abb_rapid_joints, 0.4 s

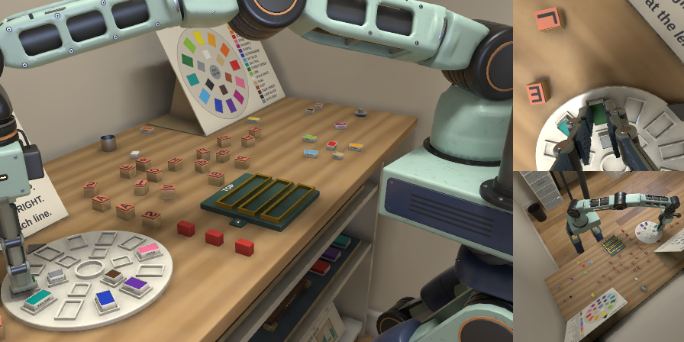R joints -53 70 22 35 -21 77 -6, 383 598 40, -1 0 -100, 95 -32 0, 18. Torso joints 302. Base. Camera -229 817 435, 61 -69 -40, -75 -66 0
MoveAbsJ [-52.9,70.2,22.0,35.3,-21.0,77.2,-5.7], vmax, fine, tool0;
g_MoveTo 17.9;
Set_torso [302.2];
Set_base [0.0,0.0,0.0];

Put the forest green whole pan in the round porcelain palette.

MoveAbsJ [-52.8,69.7,22.1,35.5,-21.0,76.8,-5.6], vmax, fine, tool0;
g_MoveTo 12.2;
Set_base [-0.1,-0.2,0.0];
